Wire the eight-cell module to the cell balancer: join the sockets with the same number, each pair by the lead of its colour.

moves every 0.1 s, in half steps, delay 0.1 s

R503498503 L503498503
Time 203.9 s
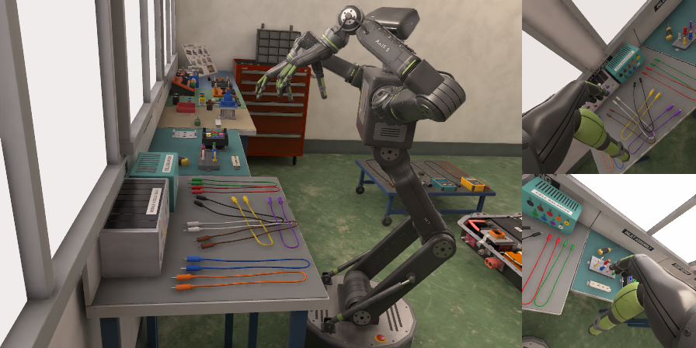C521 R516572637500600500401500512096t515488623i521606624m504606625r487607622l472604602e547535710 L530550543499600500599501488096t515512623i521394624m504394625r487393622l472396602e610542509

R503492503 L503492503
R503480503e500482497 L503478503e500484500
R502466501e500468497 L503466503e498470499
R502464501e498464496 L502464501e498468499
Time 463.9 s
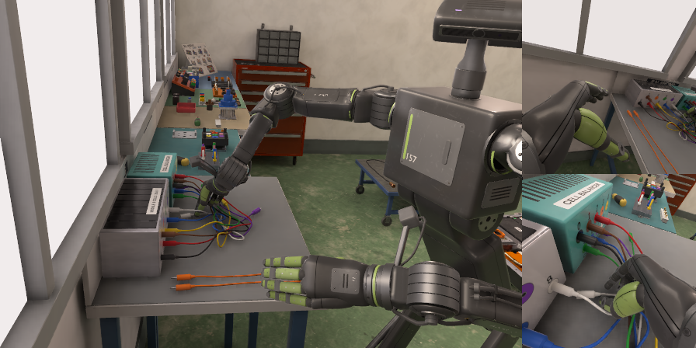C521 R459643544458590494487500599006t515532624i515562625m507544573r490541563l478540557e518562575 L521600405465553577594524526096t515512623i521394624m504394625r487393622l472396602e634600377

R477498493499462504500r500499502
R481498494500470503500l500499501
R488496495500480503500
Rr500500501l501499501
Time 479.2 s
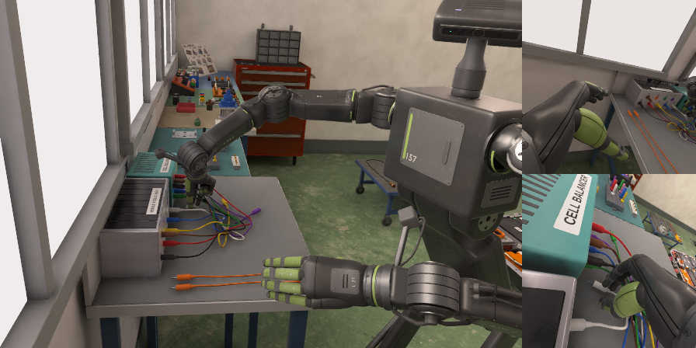C521 R455640550486599503524500597017t514531624i521563626m504563625r490542560l479541554e514562561 L521600405465553577594524526096t515512623i521394624m504394625r487393622l472396602e634600377

R495508522
R498514511500498497500
R500510503500500497500
R502504501
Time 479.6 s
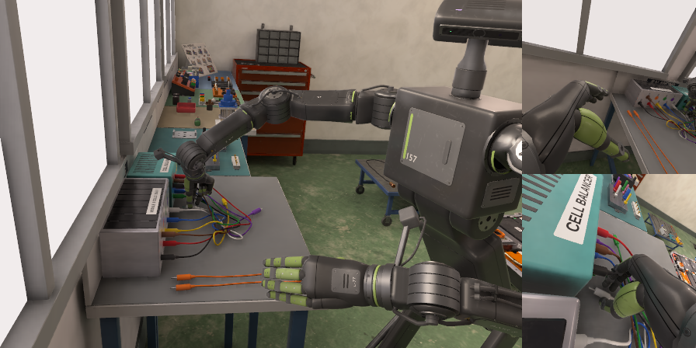C521 R454642553488599503523500597017t514531624i521562626m504563625r490542560l479541554e514564562 L521600405465553577594524526096t515512623i521394624m504394625r487393622l472396602e634600377

hold
hold
R503506500498498496500
R501510496497496492500
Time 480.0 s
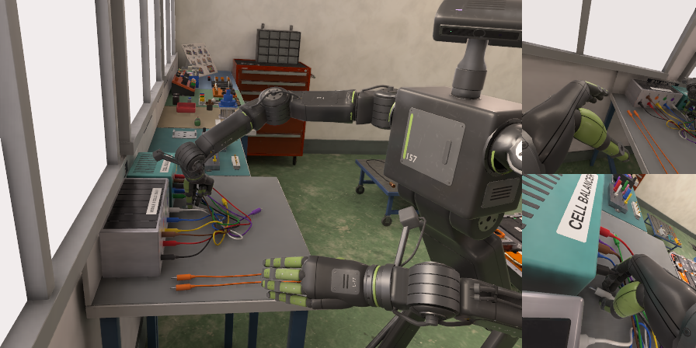C521 R454642553490599503523500597017t514531624i521562626m504563625r490542560l479541554e514564561 L521600405465553577594524526096t515512623i521394624m504394625r487393622l472396602e634600377

R502512489495494490500
R502510486497496492500
R502508489497498495500i500501500
Ri499501499
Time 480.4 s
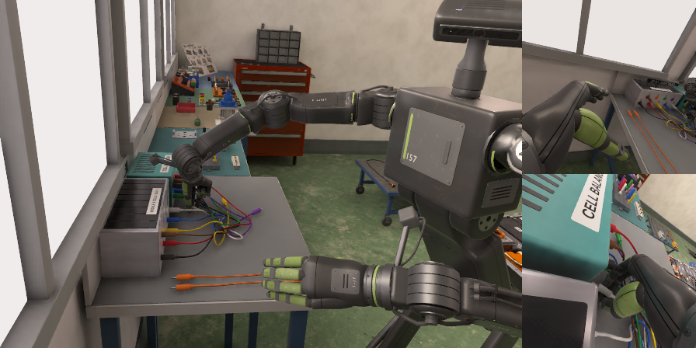C521 R454644551496600501520499598018t514531624i521564626m504564625r490542560l479541554e513566558 L521600405465553577594524526096t515512623i521394624m504394625r487393622l472396602e634600377

Ri499500499m500499500
R503500500
Rt501507500i501495500m500494500
Rt502515498i501491498m501489495
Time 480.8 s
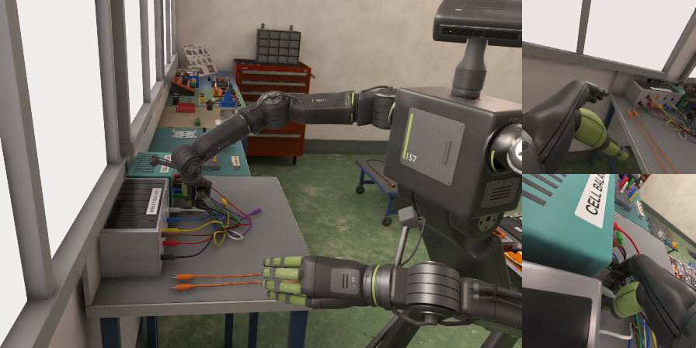C521 R454644551496600501520500598018t514531624i520564625m504563625r490542560l479541554e513566557 L521600405465553577594524526096t515512623i521394624m504394625r487393622l472396602e634600377

Rt502515497i500490497m501489495
Rt503518495i500489496m501489495
Rt503522493i500489496m500489494
Rt503524491i500489496
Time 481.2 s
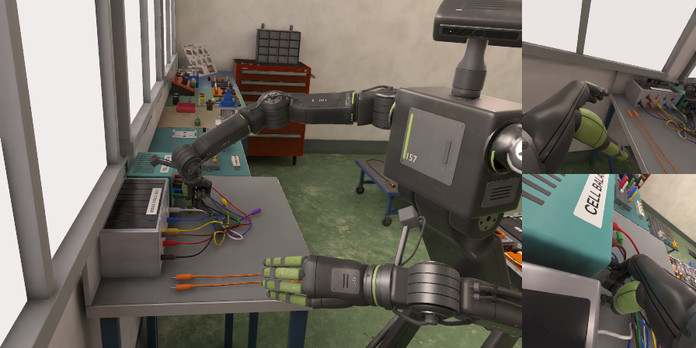C521 R454644551496600500520500598008t515535625i522559624m505558624r490542560l479541554e513566557 L521600405465553577594524526096t515512623i521394624m504394625r487393622l472396602e634600377

Rt502525490
hold
hold
hold
R509496492502504504500
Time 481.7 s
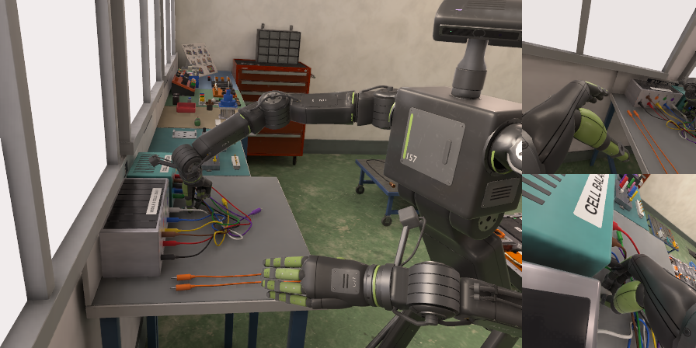C521 R454644551496600500520501598007t516536625i523559624m503557623r490542560l479541554e513566557 L521600405465553577594524526096t515512623i521394624m504394625r487393622l472396602e634600377

R517490486503512508500
R523484485504522511500
R523480488505532512500
R521480491507536511500
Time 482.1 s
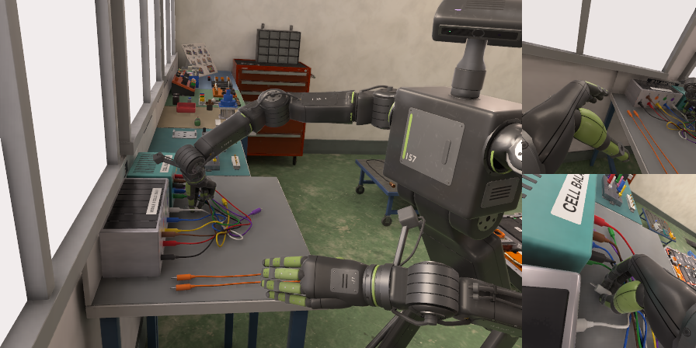C521 R457642549490599504531500595007t516536625i523559624m503557623r490542560l479541554e513565558 L521600405465553577594524526096t515512623i521394624m504394625r487393622l472396602e634600377

R518482494507536511500
R517482496505536510500
R515482497505538510500
R515482497507538511500
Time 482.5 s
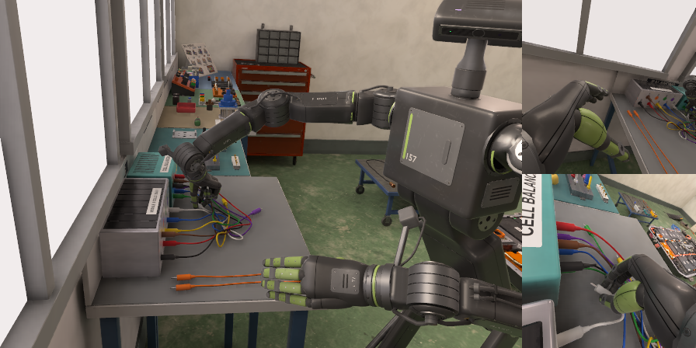C521 R460639547484598511556499583007t516536625i523559624m503557623r490542560l479541554e513564557 L521600405465553577594524526096t515512623i521394624m504394625r487393622l472396602e634600377

R514484496508534509500
R511486496505528507500
R508490499503520505500
R507494501
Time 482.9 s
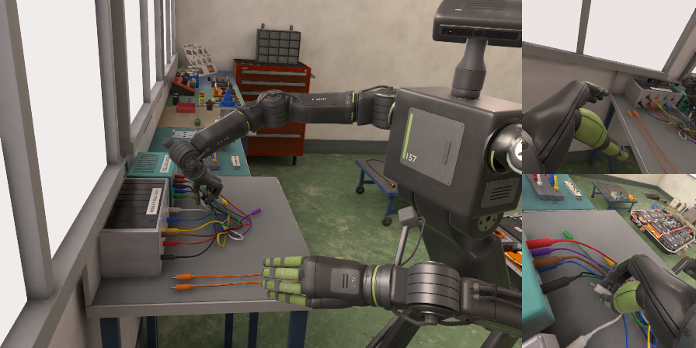C521 R462636547482596520574500567007t516536625i523559624m503557623r490542560l479541554e513565554 L521600405465553577594524526096t515512623i521394624m504394625r487393622l472396602e634600377

R504496501500502500500
hold
hold
R506494502503508503500
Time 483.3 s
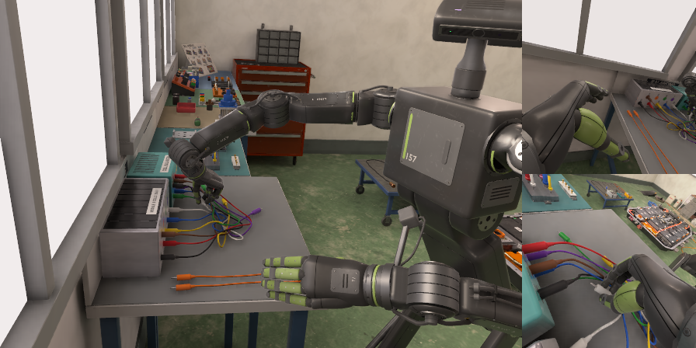C521 R462635547482596521575500566007t516536625i523559624m503557623r490542560l479541554e513565554 L521600405465553577594524526096t515512623i521394624m504394625r487393622l472396602e634600377

R513490506505514504500
R518484513506522505500
R523482522508528507500
R524486534505526504500
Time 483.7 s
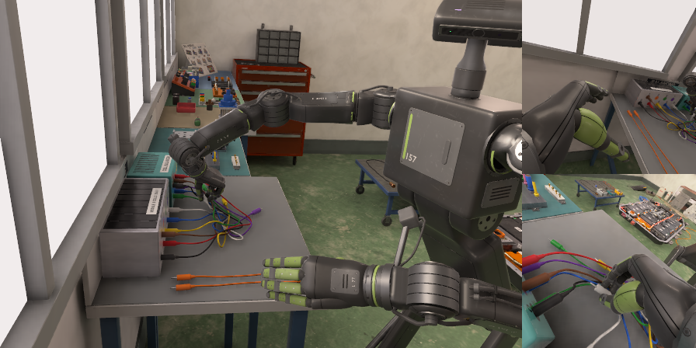C521 R465633549482595527583500556007t516536625i523559624m503557623r490542560l479541554e513564556 L521600405465553577594524526096t515512623i521394624m504394625r487393622l472396602e634600377

R522490542502518501500
R518494547500512500500
R515496547498510499500
R511496546
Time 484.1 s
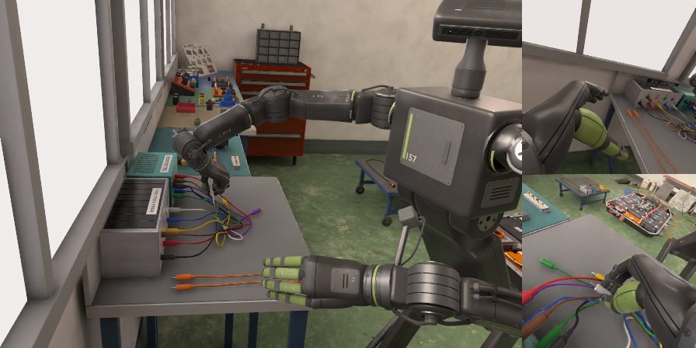C521 R469632558484594530590501544007t516536625i523559624m503557623r490542560l479541554e514563563 L521600405465553577594524526096t515512623i521394624m504394625r487393622l472396602e634600377

R504496545498504499500e507490519
R501496545498502499500e505490515
R499496541498500499500e505500515
R499498538498500499500e507500514
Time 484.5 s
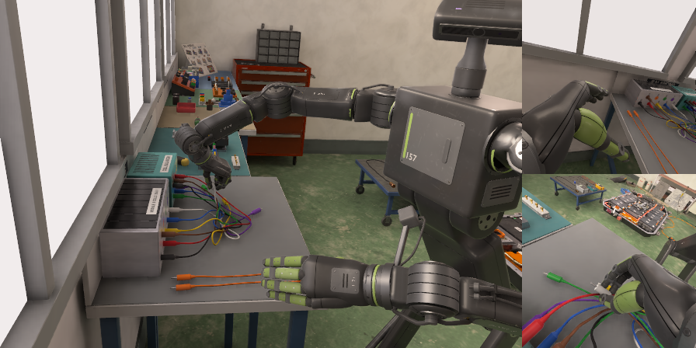C521 R469631568486595529591500542007t516536625i523559624m503557623r490542560l479541554e516561569 L521600405465553577594524526096t515512623i521394624m504394625r487393622l472396602e634599377

R500498534498500499500e507498511
R502496520e505500507
R502498507
hold
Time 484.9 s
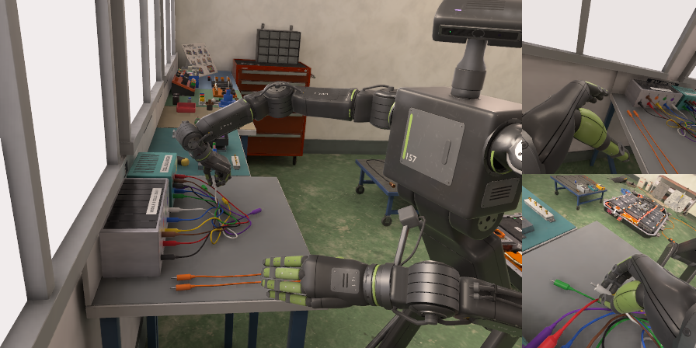C521 R469631573487595528591500542007t516536625i523559624m503557623r490542560l479541554e517561572 L521600405465553577594524526096t515512623i521394624m504394625r487393622l472396602e634600377

hold
R501494511500502500500
R496490523500504500500
R494490532499506502500
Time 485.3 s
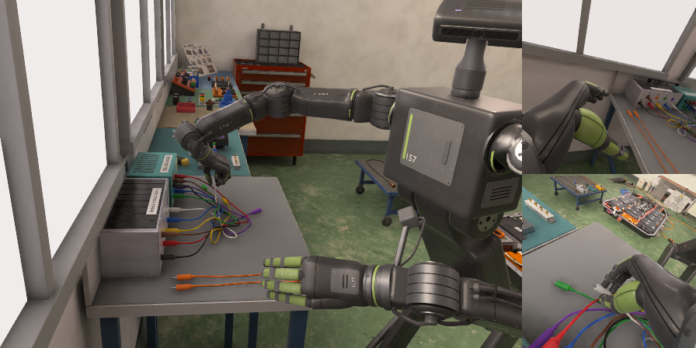C521 R468631575487595528591500541007t516536625i523559624m503557623r490542560l479541554e517561572 L521600405465553577594524526096t515512623i521394624m504394625r487393622l472396602e634600377

R491494535497504500500
R492498538498504499500
R491500535498504499500
R491500535497502500500
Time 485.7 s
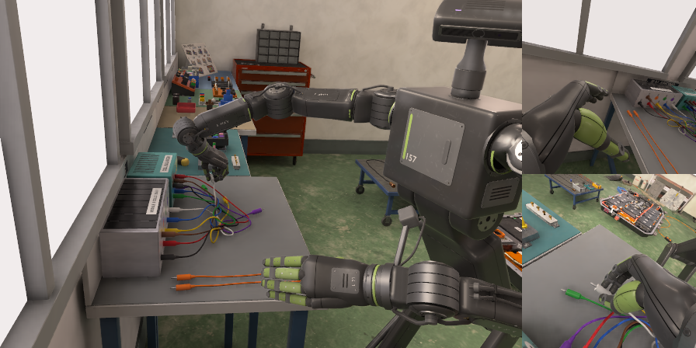C521 R466631582489596527593500538007t516536625i523559624m503557623r490542560l479541554e517562572 L521600405465553577594524526096t515512623i521394624m504394625r487393622l472396602e634600377

R491500535496502499500
R493502533496502499500
R495502527497502500500
R498498517
